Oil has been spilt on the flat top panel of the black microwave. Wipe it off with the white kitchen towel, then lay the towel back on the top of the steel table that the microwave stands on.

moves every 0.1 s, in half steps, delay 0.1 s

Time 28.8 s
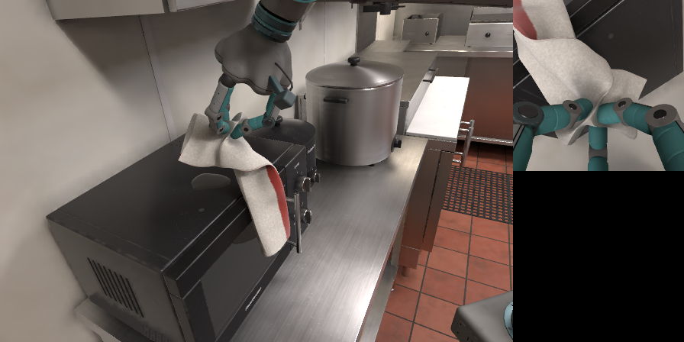C530 R478559385452585522414450505008t500482677i508503671m487507674e615525342

R434558549
R445564541
R458566533
R469562525
R477556518
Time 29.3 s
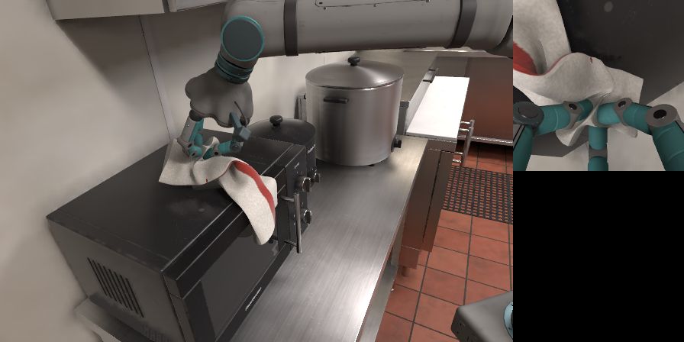C530 R464574395452585522414449505008t500482677i508503671m487507674e599529346

R485546512
R491538509
R495518504
hold
hold
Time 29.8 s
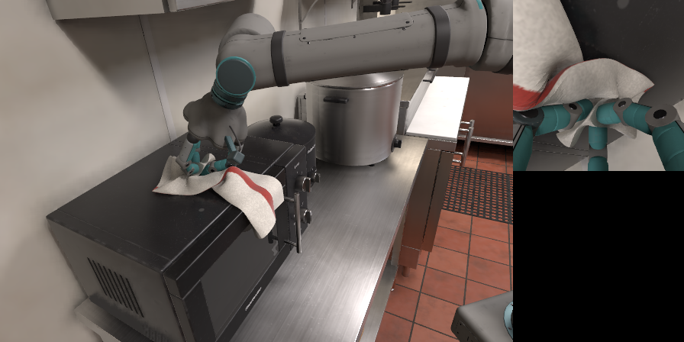C530 R460585398451584523414449505008t500482677i508503671m487507674e596531347

hold
hold
hold
hold
hold
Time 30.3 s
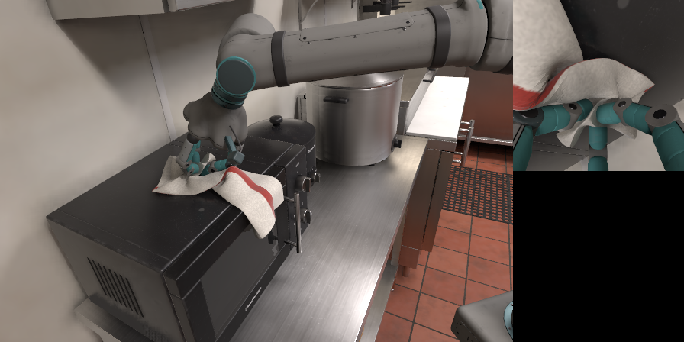C530 R460585398451584523414449505008t500482677i508503671m487507674e596531347

R497502501
R487504503
R480506508
R486506522
R500506534
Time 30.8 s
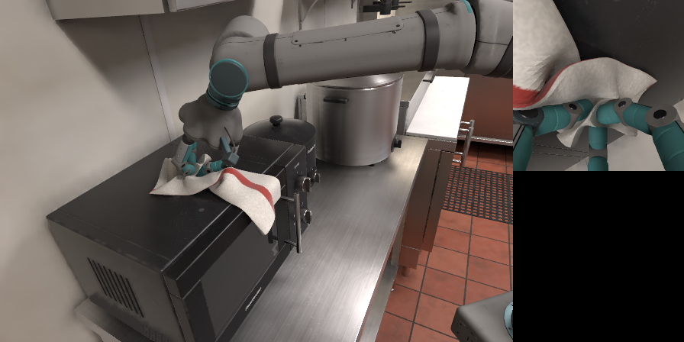C530 R457586400451584523414449505008t500482677i507503671m487507674e593532347

R521504533
R536506521
R545504496
R542506472
R527506457500500500500
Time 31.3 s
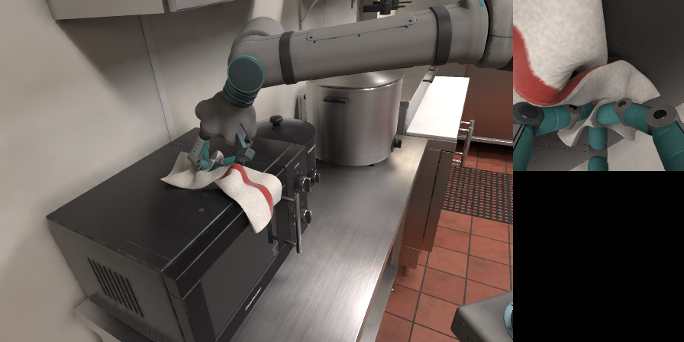C530 R464587405451584523414448504008t500483677i507503671m487507674e598530348

R510508451
R488508449
R469510455
R455510470
R447510489
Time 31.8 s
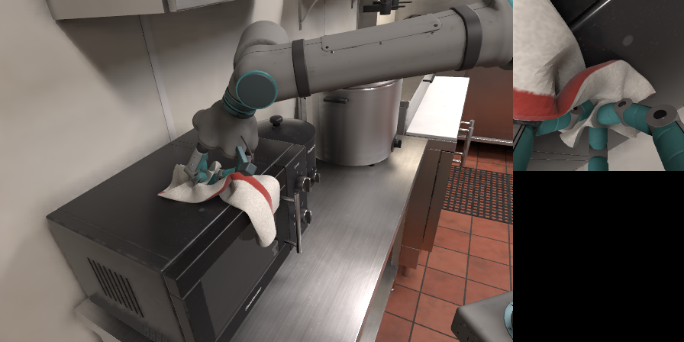C530 R463588392450584523415448504007t500483677i507504671m487508674e602529345

R447510511
R453510530
R470510545
R489512553
R508512554
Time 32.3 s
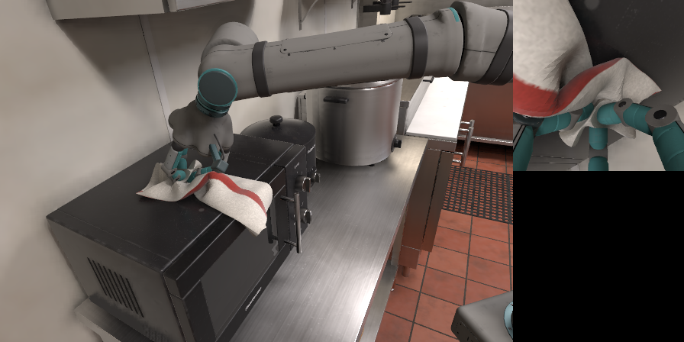C530 R453588398451584522414449505007t500483676i507504671m487508674e590533347

R526510545
R543510531
R552510513
R552512491
R544512471
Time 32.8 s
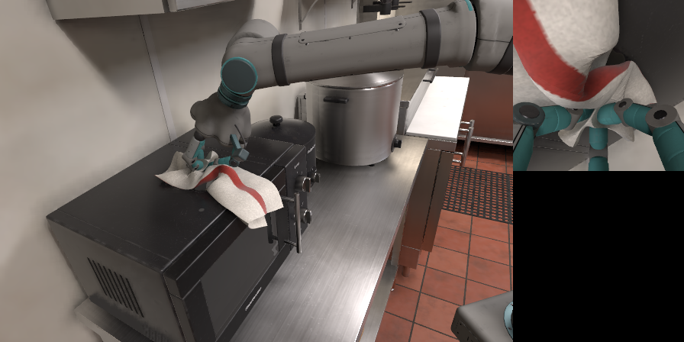C530 R461588406450584522415448504007t500484676i507504671m486508675e595531349

R527512456
R509512448
R488512449
R471512456
R455512470
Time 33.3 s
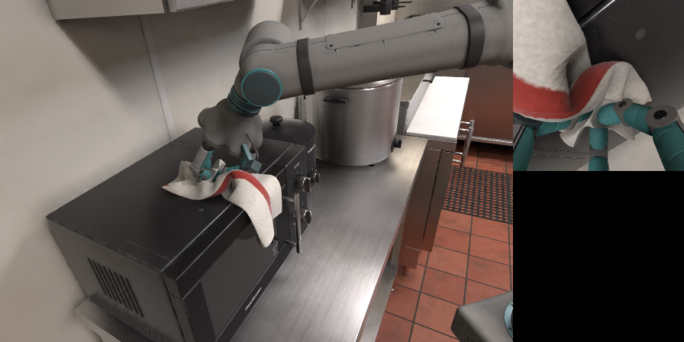C530 R465588394450584523415448504007t500484676i507504671m486508675e604529345

R447512489
R447512511
R453512530
R470512545
R487512552
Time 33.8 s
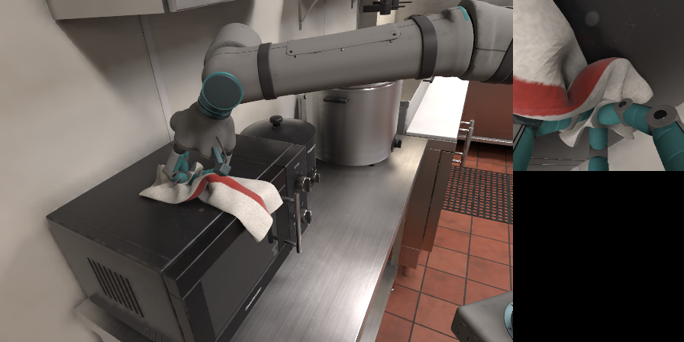C530 R454588394451584523414449505007t500484676i507504671m486508675e591532346

R508512554
R528512546
R543512531
R550512512
R550512490
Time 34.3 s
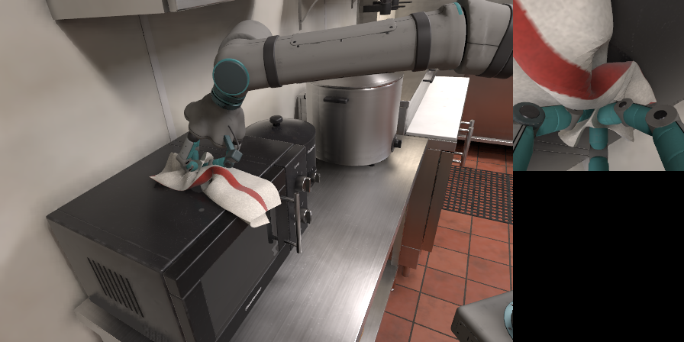C530 R459588406450584522415448504007t500484676i507504671m486508675e593532349

R544512471
R529512457
R511512449
R488512449
R471512456
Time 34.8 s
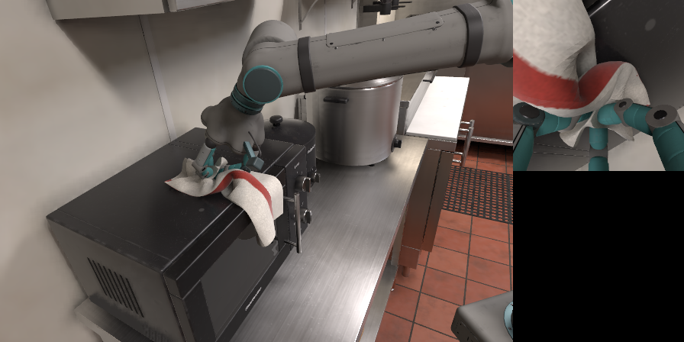C530 R467588396450583523415448504007t500484676i507504671m486508675e604529345

R455512470
R446512488
R447512511
R453512530
R470512545
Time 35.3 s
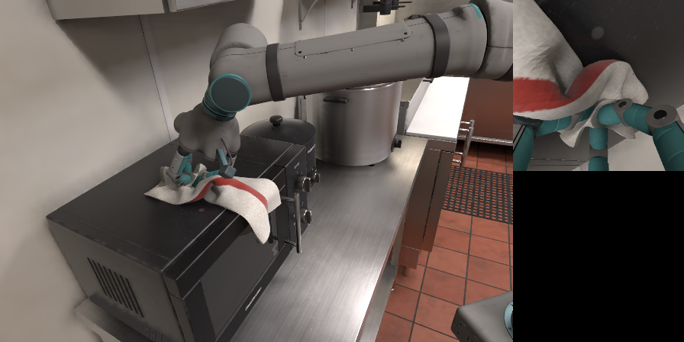C530 R455588393451584523414449504007t500484676i507504671m486508675e594531346

R489512553
R508512554
R527512548
R545512544
R555512542
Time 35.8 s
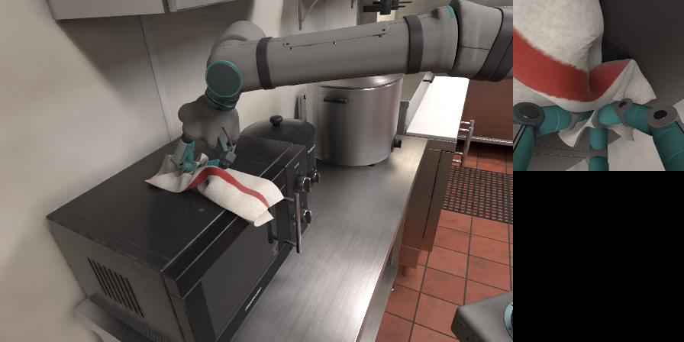C530 R457588405450584522415448504007t500484676i507504671m486508675e590533349

R563512544
R571512546
R572512544
R570512543
R563512539
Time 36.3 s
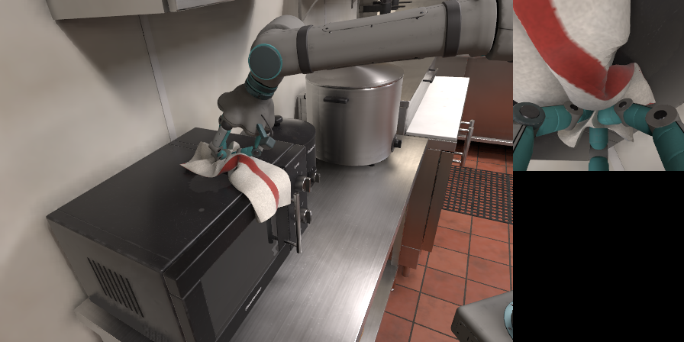C530 R474588417449583523415447504007t500484676i507504671m486508675e603529349

R549512532
R527510518
R510510507
hold
hold
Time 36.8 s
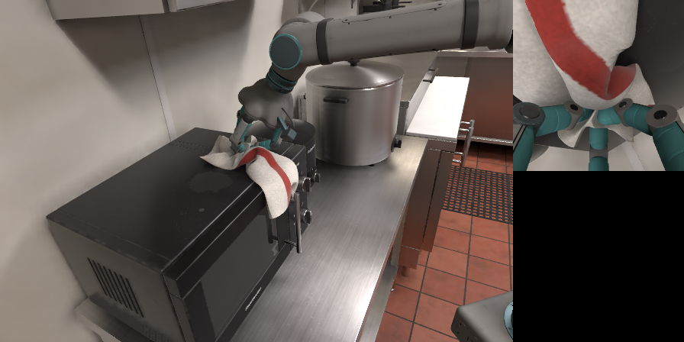C530 R483588422450583523415448504007t500484676i507504671m486508675e609528349

hold
hold
hold
hold
R505484498
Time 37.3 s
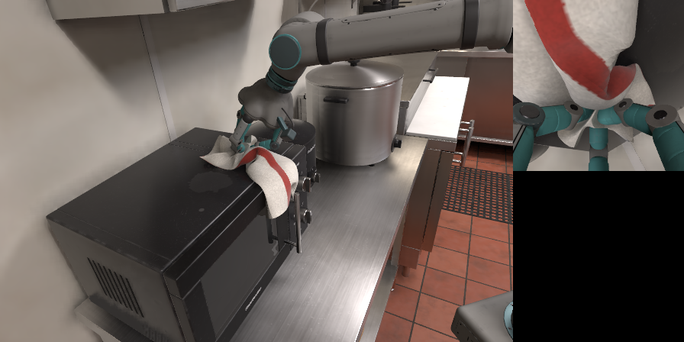C530 R483588422450584523415448505007t500484676i507504671m486508675e609528349

R513466497
R518442496
R523426494
R531412491
R537408490
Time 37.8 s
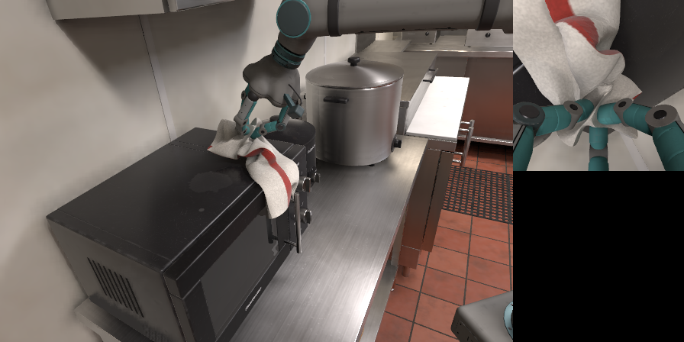C530 R488574421450584523415448504007t500483677i507504671m487508675e612527347

R542406488
R548412489
R556416491
R563420492
R571430503499496497500
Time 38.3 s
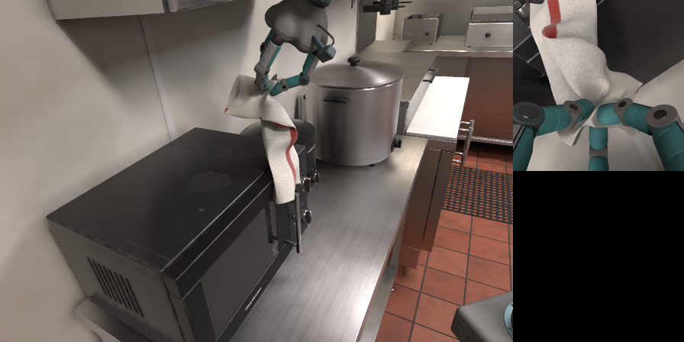C530 R500552418450584523415448504007t500483677i507504671m487508675e619525344

R578442518500492496500
R582456533500488491500
R583470548500484487500
R580484559501480485500
R579492565501478485500
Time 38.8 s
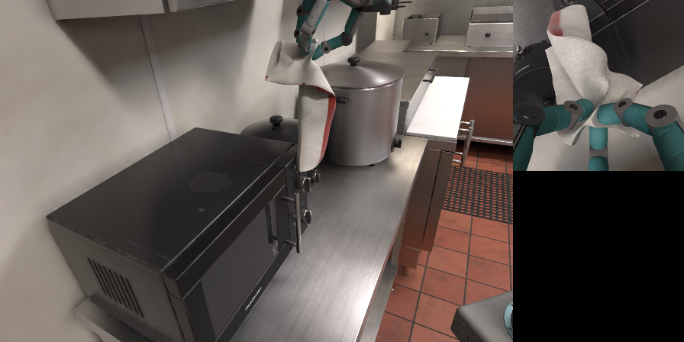C530 R524537426454587518411454494007t500483677i507504671m487508675e623524343

R574504570500476482500
R572512571500474482500
R566532568501472480500
R561548561501472480500
R549566553501472480500
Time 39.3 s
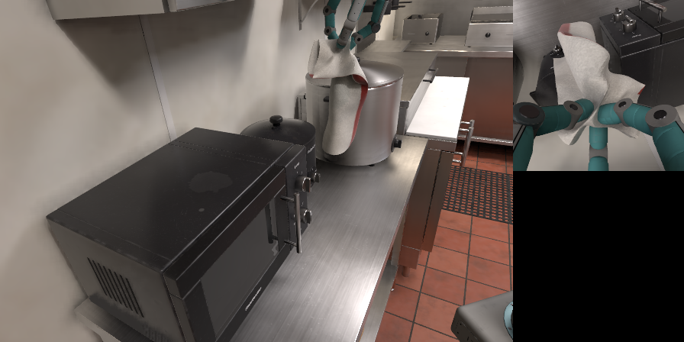C530 R545541444465593508410468471007t500483677i507504671m486508675e615526354

R541578543503470481500
R529590531503470481500
R520594522501472480500
R511598514501472480500
R504600509503474481500
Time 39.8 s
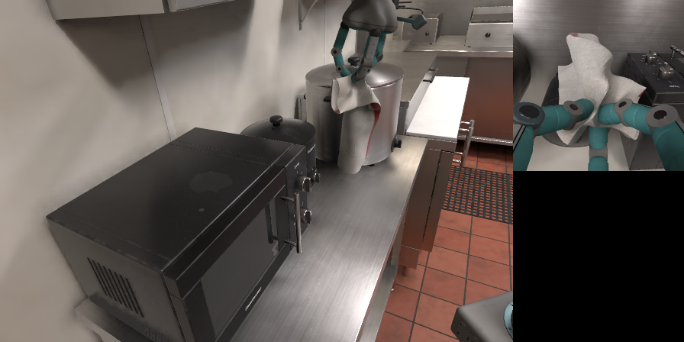C530 R554565453480598501417484446007t500483677i507504671m486508675e612527360

R503600504502474483500
R501602503502476483500
R499600502503478486500
R499600502502480488500
R501600503501482489500
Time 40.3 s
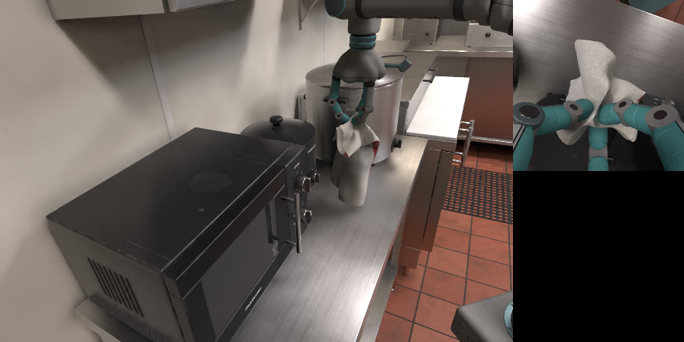C530 R555593454495600499431496428007t500483677i507504671m486508675e610529360

R499600502502486492500
R501600503503492495500
R502602501
R502600501
R501598503
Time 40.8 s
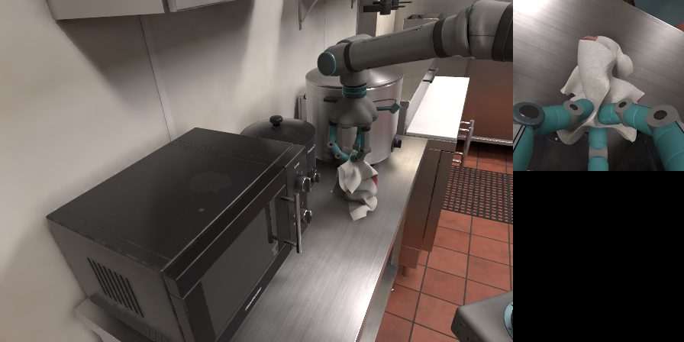C530 R556622454501600500438501422007t500483677i507504671m486507675e608531363

R502590501
R502582501
R501572503
R502562501
R502546501
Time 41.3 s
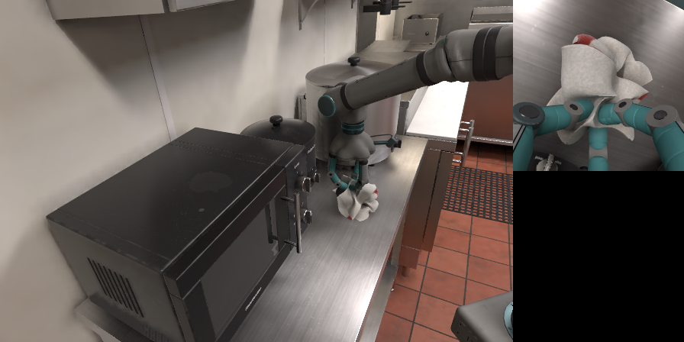C530 R556644455501600500438501422007t500483676i507504671m486508675e604535368

R502538501500500500500
R500522500
R500506500
hold
hold
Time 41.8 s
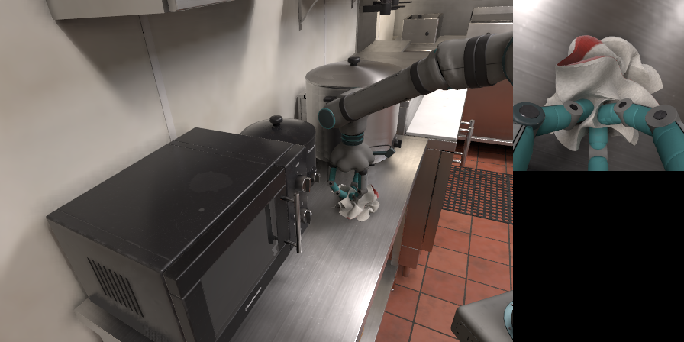C530 R556652455501600500438501422007t500483676i507504671m486508675e602536370

R500498500t500525484i477487482m529484477
R500496500t500509492i492495493m515492489
R500494500t500479501i522513506m485509502
R500492500t500461502i539523508m463522504
R500484500t500462503i545527507m457525504
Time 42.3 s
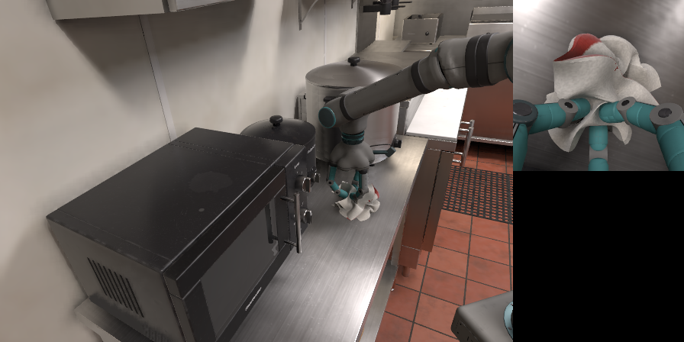C530 R556651455501600500438501422026t500472676i517509674m481511675e602536370

R500474500t500474501i530517502m472516502
R500462500t500489500i514508500m489506500
R500450500m498501500
R500438500t500499500
R500428500
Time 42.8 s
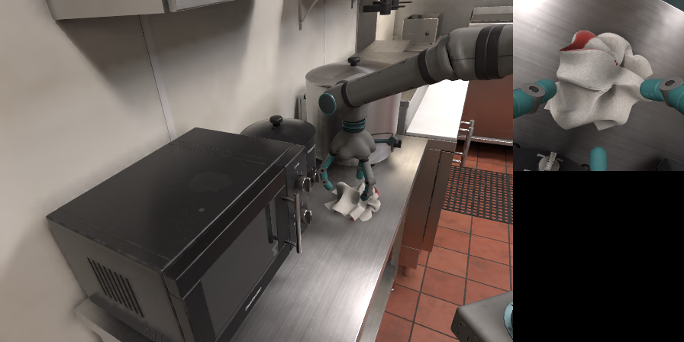C530 R556641455501600500438501422105t500438679i554531679m446531679e604534367

R500428500
R500434500
R499442502
R499450502
R500460500
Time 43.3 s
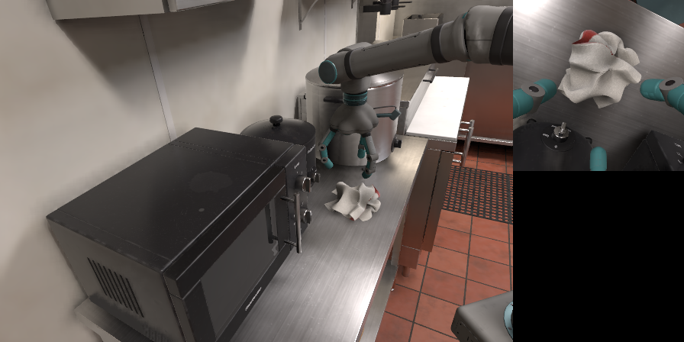C530 R556623455501600500438501422105t500438679i554531679m446531679e607532364

R500468500
R500482500
hold
R500500500
hold
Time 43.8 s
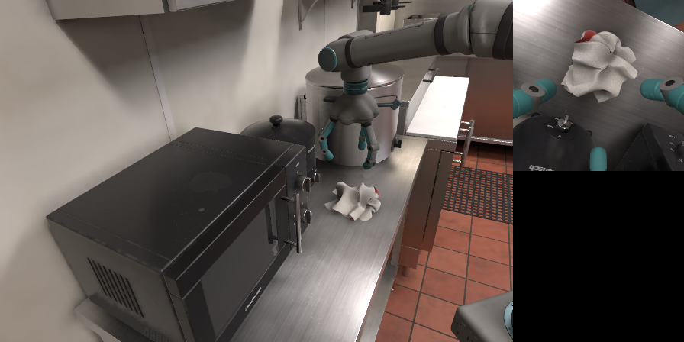C530 R556617455501600500438501422105t500438679i554531679m446531679e608531363

hold
hold
hold
hold
hold
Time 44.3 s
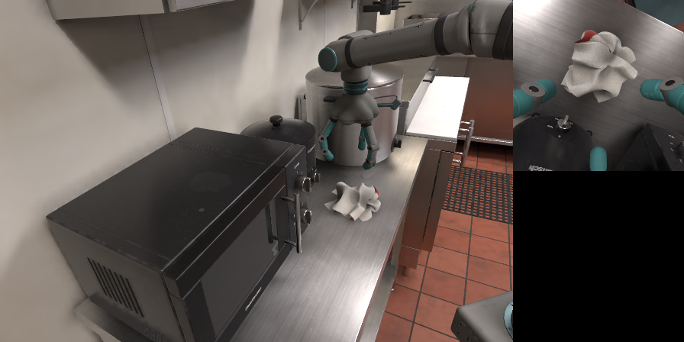C530 R556617455501600500438501422105t500438679i554531679m446531679e608531363

hold
hold
hold
hold
hold
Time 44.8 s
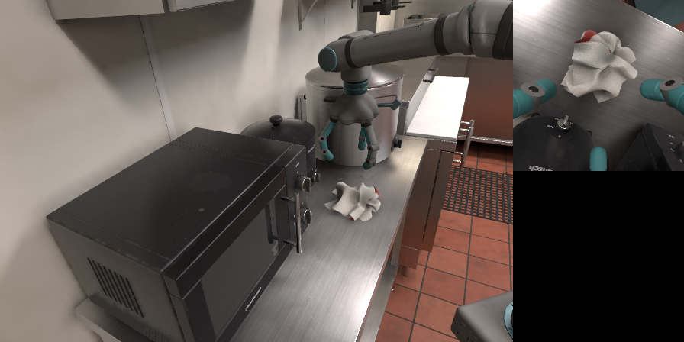C530 R556617455501600500438501422105t500438679i554531679m446531679e608531363

hold
hold
